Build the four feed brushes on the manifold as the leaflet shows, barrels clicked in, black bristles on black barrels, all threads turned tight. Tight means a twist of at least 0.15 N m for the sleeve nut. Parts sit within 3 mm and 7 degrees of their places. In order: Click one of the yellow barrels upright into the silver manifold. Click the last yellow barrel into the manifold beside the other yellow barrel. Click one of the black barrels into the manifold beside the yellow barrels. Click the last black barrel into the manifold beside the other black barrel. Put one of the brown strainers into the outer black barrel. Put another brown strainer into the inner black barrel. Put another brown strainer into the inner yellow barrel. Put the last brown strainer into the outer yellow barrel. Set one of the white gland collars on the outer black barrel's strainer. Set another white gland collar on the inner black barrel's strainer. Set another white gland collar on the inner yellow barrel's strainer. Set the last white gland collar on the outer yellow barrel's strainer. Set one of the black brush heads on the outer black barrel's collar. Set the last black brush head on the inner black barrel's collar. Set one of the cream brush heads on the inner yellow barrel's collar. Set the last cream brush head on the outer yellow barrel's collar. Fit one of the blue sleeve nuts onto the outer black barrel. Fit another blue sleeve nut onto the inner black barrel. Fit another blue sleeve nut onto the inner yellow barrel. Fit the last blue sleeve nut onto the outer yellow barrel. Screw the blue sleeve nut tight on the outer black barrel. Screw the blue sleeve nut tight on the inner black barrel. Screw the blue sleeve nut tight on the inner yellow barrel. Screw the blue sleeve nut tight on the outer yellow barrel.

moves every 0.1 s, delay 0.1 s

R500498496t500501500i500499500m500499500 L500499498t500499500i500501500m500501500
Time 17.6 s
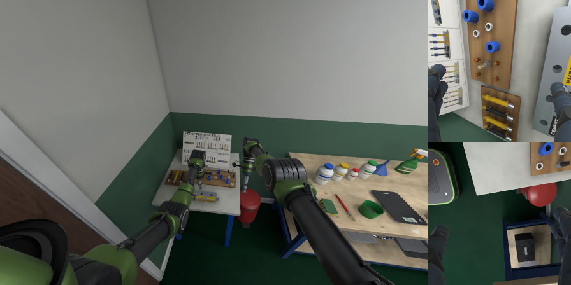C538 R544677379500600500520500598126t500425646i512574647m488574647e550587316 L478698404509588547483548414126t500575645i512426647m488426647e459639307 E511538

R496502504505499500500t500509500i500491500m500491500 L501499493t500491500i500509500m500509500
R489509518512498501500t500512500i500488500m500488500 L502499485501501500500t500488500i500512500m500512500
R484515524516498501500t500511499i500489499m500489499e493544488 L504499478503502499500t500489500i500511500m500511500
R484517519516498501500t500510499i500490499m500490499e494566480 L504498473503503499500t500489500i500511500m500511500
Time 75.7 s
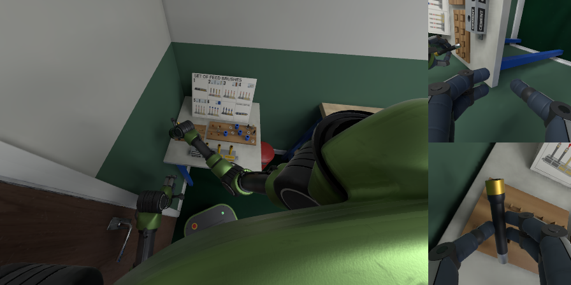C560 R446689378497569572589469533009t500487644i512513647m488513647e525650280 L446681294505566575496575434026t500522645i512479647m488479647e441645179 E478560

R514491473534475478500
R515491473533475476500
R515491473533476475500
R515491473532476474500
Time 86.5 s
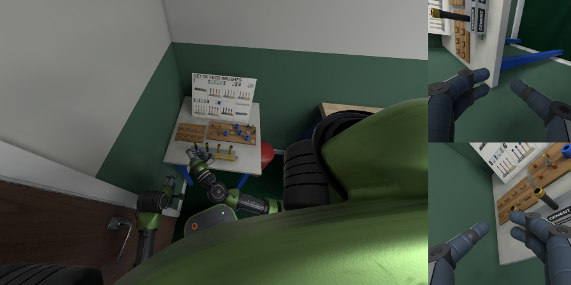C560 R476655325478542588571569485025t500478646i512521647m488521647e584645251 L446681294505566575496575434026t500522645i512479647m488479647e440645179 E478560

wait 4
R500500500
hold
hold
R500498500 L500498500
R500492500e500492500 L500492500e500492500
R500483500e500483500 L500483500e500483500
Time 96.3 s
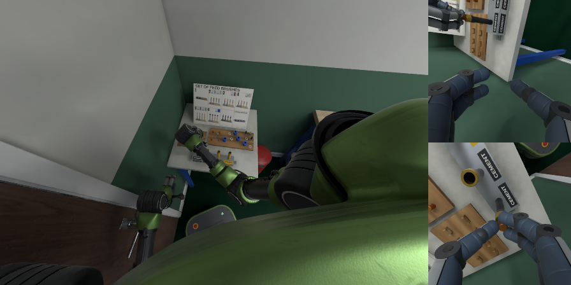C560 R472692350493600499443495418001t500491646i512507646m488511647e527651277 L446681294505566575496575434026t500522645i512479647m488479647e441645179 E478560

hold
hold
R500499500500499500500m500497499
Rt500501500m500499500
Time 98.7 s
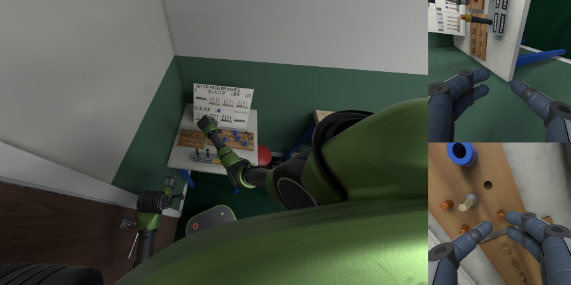C560 R494713384500600500454500411016t500483646i512516647m488516647e527647293 L446681293505566575496575434026t500522645i512479647m488479647e441645178 E478560

hold
R500508500
R501516500
R501521499
R501519499
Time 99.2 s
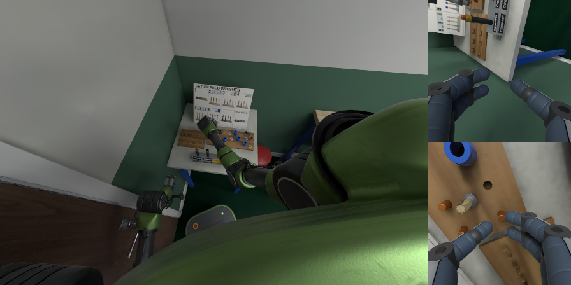C560 R494716384500600500454500411016t500483646i512516647m488516647e527646294 L446681293505566575496575434026t500522645i512479647m488479647e441645178 E478560

R501513498
hold
hold
R500500499
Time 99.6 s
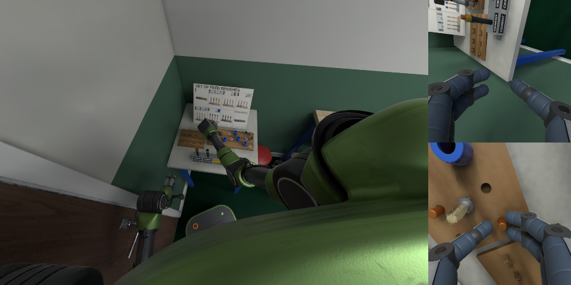C560 R494720384500600500454500411016t500483646i512516647m488516647e527646294 L446681293505566575496575434026t500522645i512479647m488479647e441645178 E478560

hold
hold
Rt500506500i500495500m500494500
hold
Rt500506500i500495500m500494500
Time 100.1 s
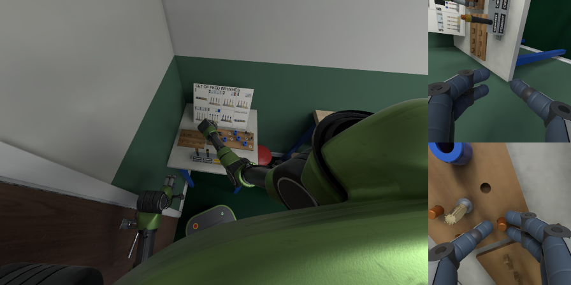C560 R494720384500600500454500411011t500486646i512514647m488513647e527646294 L446681293505566575496575434026t500522645i512479647m488479647e441645178 E478560

Rt500506500i500494500m500494500
Rt500506500i500495500m500494500
Rt500501499i500494499m500494499
Rt500503498i500498499m500497498
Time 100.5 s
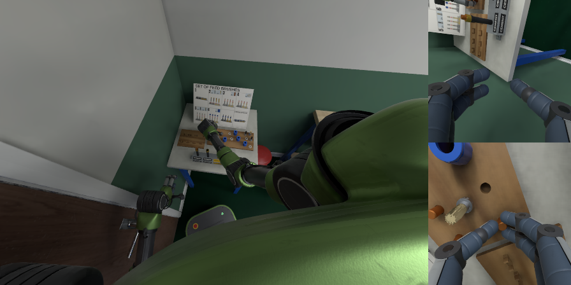C560 R494720384500600500454500411001t500491647i512509647m488508648e527646294 L446681293505566575496575434026t500522645i512479647m488479647e441645178 E478560

hold
R501495499
R501487499i500499499
R500475496501501500500
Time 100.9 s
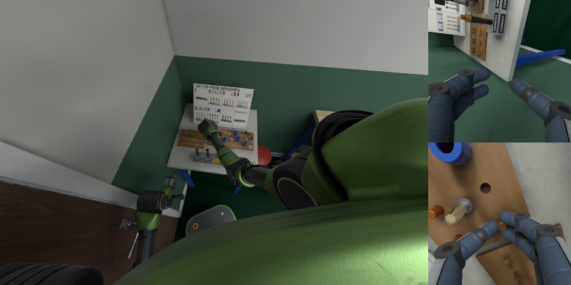C560 R494720384500600500454500411001t500490646i512509647m488508647e527646294 L446681293505566575496575434026t500522645i512479647m488479647e441645178 E478560

R499463491
R498456480501503499500
R496453466500504500500
R494454455500504500500
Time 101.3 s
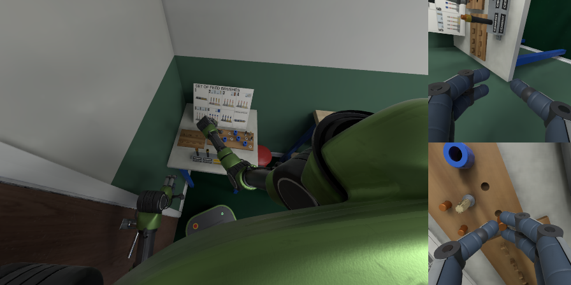C560 R494708380500600501452501412001t500490646i512509647m488508647e529649288 L446681293505566575496575434026t500522645i512479647m488479647e441645178 E478560

R493456448501504500500
R492457447502504501500
R492458448503504502500
R493461452502504502500
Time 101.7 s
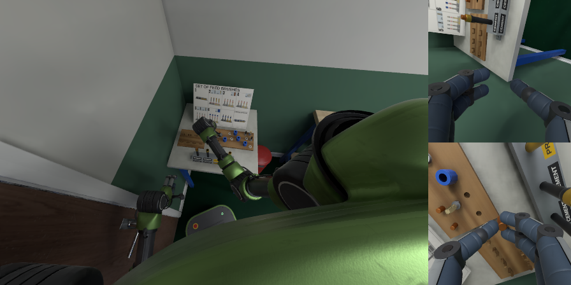C560 R491694365499600503448502414001t500490645i512509647m488508647e533652277 L446681294505566575496575434026t500522645i512479647m488479647e441645179 E478560

R494467456500504501500
R496478463498504500500
R497492472496503498500
R498501481495503498500
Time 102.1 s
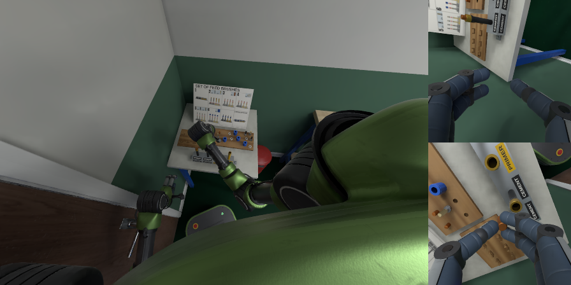C560 R489684351498600504445502417001t500490645i512509647m488508647e535653272 L446681294505566575496575434026t500522645i512479647m488479647e441645179 E478560

hold
hold
hold
hold
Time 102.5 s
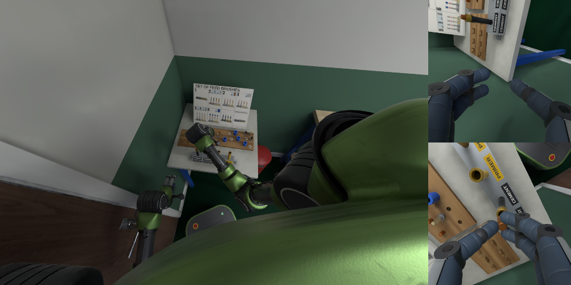C560 R489685348500600500443500418001t500490645i512509647m488508647e535653272 L446681294505566575496575434026t500522645i512479647m488479647e441645179 E478560

R500504500496500501500
R500507501494500501500
R500511501493500501500
R500514500
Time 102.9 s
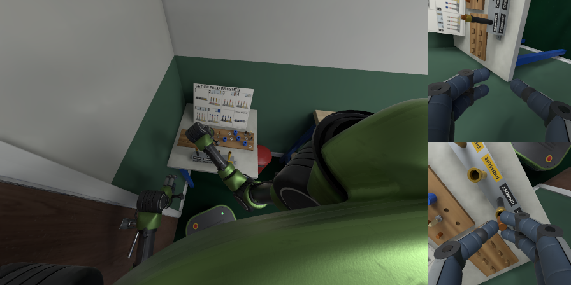C560 R488686348499600496443496418001t500490645i512509647m488508647e534653274 L446681294505566575496575434026t500522645i512479647m488479647e441645179 E478560

R500515500
R501514499
R501510499
hold
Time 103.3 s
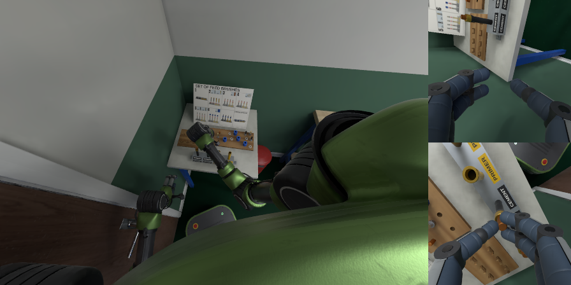C560 R488691348499600493443494418001t500490645i512509647m488508647e534653273 L446681294505566575496575434026t500522645i512479647m488479647e441645179 E478560

hold
hold
hold
Rt500501500m500499500
R500499499500499500500t500500501i500499500m500499500
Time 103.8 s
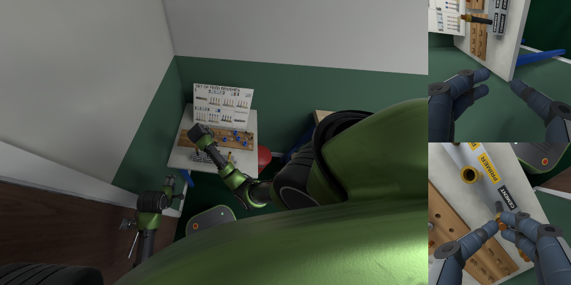C560 R488692348499600493443494418001t500490646i512509647m488508647e534653273 L446681294505566575496575434026t500522645i512479647m488479647e441645179 E478560

Rt500498500i500502500m500502500
R500498499500500500500t500497500i500503500m500503500
R501491499t500496499i500505500m500504500
R501483501500500501500t500494500i500507500m500507500
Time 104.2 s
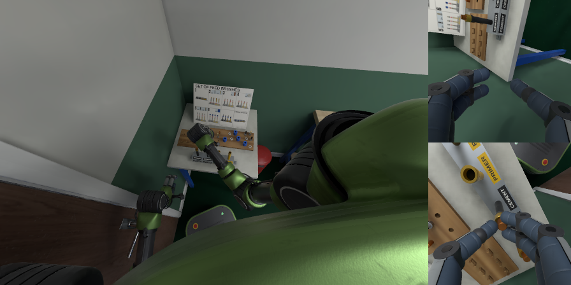C560 R488692348499600493443494418006t500488646i512511647m488511647e534653274 L446681294505566575496575434026t500522645i512479647m488479647e441645179 E478560

R504479512503496502500i500505500
R507482525506491503500i500502500m500503500
R510495541507489503500
R511508552507489502500
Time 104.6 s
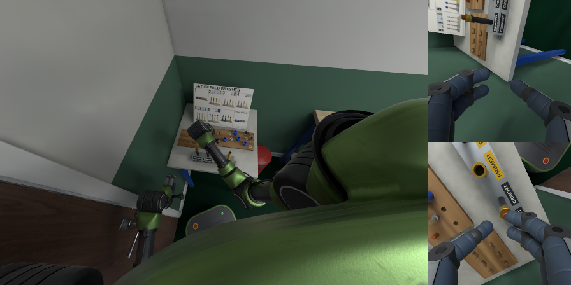C560 R489686353497600496448495415016t500483646i512516647m488516647e534652276 L446681294505566575496575434026t500522645i512479647m488479647e441645179 E478560

R510520558505489500500
R510525561504490499500
R509528561503490499500
R509529561503491499500
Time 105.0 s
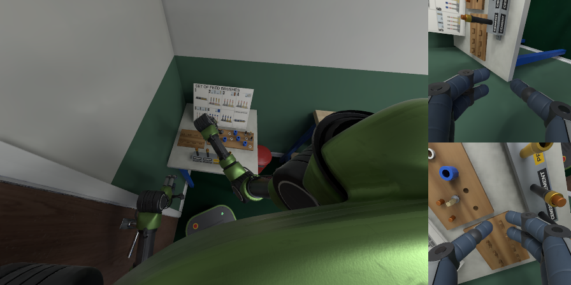C560 R492692372497600501459499409016t500483646i512516647m488516647e531650285 L446681294505566575496575434026t500522645i512479647m488479647e441645179 E478560

R509530559503490498500
R509530557502490498500
R508530550501490498500
R507530542500491499500
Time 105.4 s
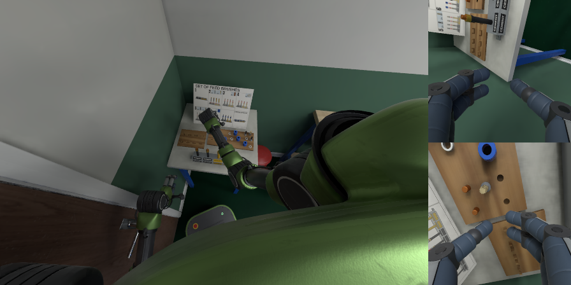C560 R495702392499600502469502405016t500482646i512516647m488516647e527645298 L446681293505566575496575434026t500522645i512479647m488479647e441645178 E478560

R505529528499492499500
R503526516498493500500
R501517506499496500500
R501508502
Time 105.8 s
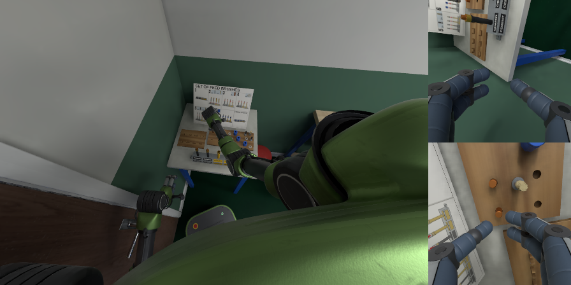C560 R497712401500600500478500402016t500482646i512516647m488516647e526641305 L446681293505566575496575434026t500522645i512479647m488479647e441645178 E478560

hold
hold
R500500499
hold
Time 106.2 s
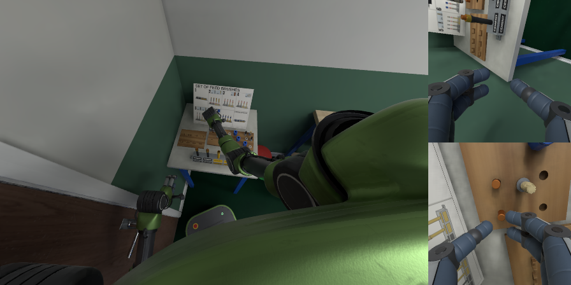C560 R497713402500600500479500402016t500482646i512516647m488516647e526641306 L446681293505566575496575434026t500522645i512479647m488479647e441645178 E478560

R500504499
R500512499
R500518499
R501520499
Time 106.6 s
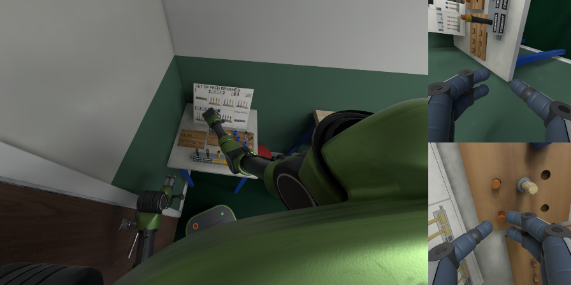C560 R497716401500600500479500402016t500482646i512516647m488516647e525640307 L446681293505566575496575434026t500522645i512479647m488479647e441645178 E478560

R501516499
hold
hold
hold
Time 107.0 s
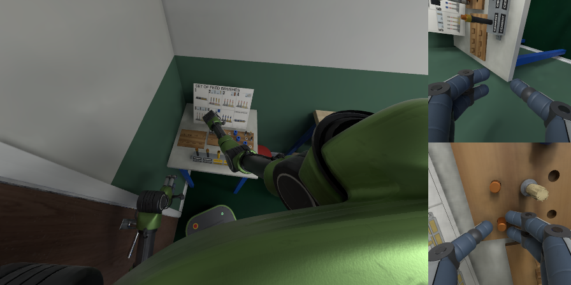C560 R497720401500600500479500402016t500482646i512516647m488516647e525639308 L446681293505566575496575434026t500522645i512479647m488479647e441645178 E478560

hold
Rt500506500i500495500m500494500
hold
Rt500506500i500495500m500493500
Rt500506499i500494499m500493499
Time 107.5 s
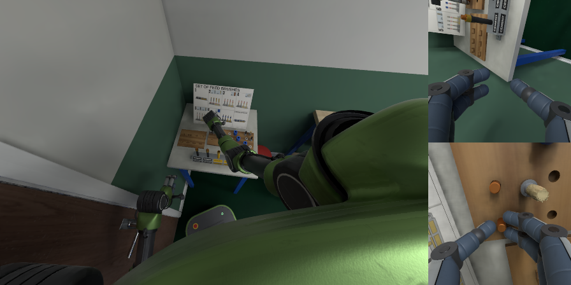C560 R497720401500600500479500402006t500488646i512511647m488511647e525639308 L446681293505566575496575434026t500522645i512479647m488479647e441645178 E478560

R500499499t500502499i500494500m500498499
Ri500495500
Rt500502499i500501500m500497499
Rt500504499i500501499m500495499
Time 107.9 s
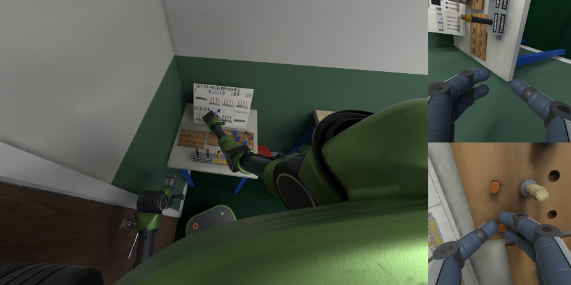C560 R497720401500600500479500402002t500489646i512506647m488510647e525639308 L446681293505566575496575434026t500522645i512479647m488479647e441645178 E478560

R500498499
R500490500
R500480498501500500500
R501468491502501501500
